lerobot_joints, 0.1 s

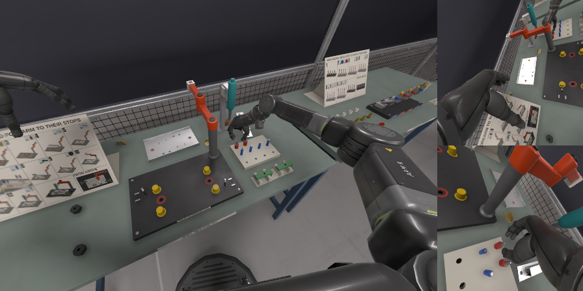R joints 74 38 -83 66 103 -52 -41, 587 -185 90, 0 0 -100, 50 87 0, 28, tips 15 25 125, 23 68 126, 6 68 126, -10 40 66, -21 39 60. L joints 83 70 -50 97 97 -87 -8, 451 362 371, 0 0 -100, -82 57 0, 96, tips 15 12 123, 21 -106 124, 4 -106 125, -13 -107 122, -28 -104 102. Torso joints 371. Base. Head -9 47. Camera 73 -11 613, 67 -11 -73, -15 -99 0
{"right_j1.pos": 74.0, "right_j2.pos": 37.7, "right_j3.pos": -82.6, "right_j4.pos": 66.1, "right_j5.pos": 103.0, "right_j6.pos": -52.0, "right_j7.pos": -41.4, "right_grip.pos": 29, "right_thumb_x.pos": 15.1, "right_thumb_y.pos": 25.3, "right_thumb_z.pos": 124.5, "right_index_x.pos": 23.3, "right_index_y.pos": 68.1, "right_index_z.pos": 125.9, "right_middle_x.pos": 6.2, "right_middle_y.pos": 68.4, "right_middle_z.pos": 125.5, "right_ring_x.pos": -9.8, "right_ring_y.pos": 39.9, "right_ring_z.pos": 65.9, "right_little_x.pos": -21.4, "right_little_y.pos": 38.7, "right_little_z.pos": 59.7, "left_j1.pos": 82.8, "left_j2.pos": 70.2, "left_j3.pos": -49.5, "left_j4.pos": 96.8, "left_j5.pos": 96.8, "left_j6.pos": -86.7, "left_j7.pos": -7.5, "left_grip.pos": 100, "left_thumb_x.pos": 15.1, "left_thumb_y.pos": 12.0, "left_thumb_z.pos": 123.1, "left_index_x.pos": 21.1, "left_index_y.pos": -105.7, "left_index_z.pos": 124.2, "left_middle_x.pos": 4.0, "left_middle_y.pos": -106.2, "left_middle_z.pos": 125.3, "left_ring_x.pos": -12.5, "left_ring_y.pos": -106.9, "left_ring_z.pos": 121.5, "left_little_x.pos": -28.1, "left_little_y.pos": -104.4, "left_little_z.pos": 102.2, "t1.pos": 371.0, "forward.pos": 0.0, "left.pos": 0.0, "turn_left.pos": 0.0, "pan.pos": -8.9, "tilt.pos": 46.9}

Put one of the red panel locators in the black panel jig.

{"right_j1.pos": 72.1, "right_j2.pos": 36.8, "right_j3.pos": -82.2, "right_j4.pos": 64.5, "right_j5.pos": 103.1, "right_j6.pos": -51.1, "right_j7.pos": -43.5, "right_grip.pos": 29, "right_thumb_x.pos": 15.4, "right_thumb_y.pos": 25.3, "right_thumb_z.pos": 124.5, "right_index_x.pos": 23.3, "right_index_y.pos": 68.1, "right_index_z.pos": 125.9, "right_middle_x.pos": 6.2, "right_middle_y.pos": 68.3, "right_middle_z.pos": 125.5, "right_ring_x.pos": -9.9, "right_ring_y.pos": 39.9, "right_ring_z.pos": 65.9, "right_little_x.pos": -21.2, "right_little_y.pos": 38.7, "right_little_z.pos": 59.7, "left_j1.pos": 82.8, "left_j2.pos": 70.2, "left_j3.pos": -49.5, "left_j4.pos": 96.7, "left_j5.pos": 96.8, "left_j6.pos": -86.7, "left_j7.pos": -7.6, "left_grip.pos": 100, "left_thumb_x.pos": 15.1, "left_thumb_y.pos": 12.0, "left_thumb_z.pos": 123.1, "left_index_x.pos": 21.1, "left_index_y.pos": -105.7, "left_index_z.pos": 124.2, "left_middle_x.pos": 4.0, "left_middle_y.pos": -106.2, "left_middle_z.pos": 125.3, "left_ring_x.pos": -12.5, "left_ring_y.pos": -106.9, "left_ring_z.pos": 121.5, "left_little_x.pos": -28.1, "left_little_y.pos": -104.4, "left_little_z.pos": 102.2, "t1.pos": 371.0, "forward.pos": 0.1, "left.pos": 0.0, "turn_left.pos": 0.0, "pan.pos": -8.9, "tilt.pos": 46.9}
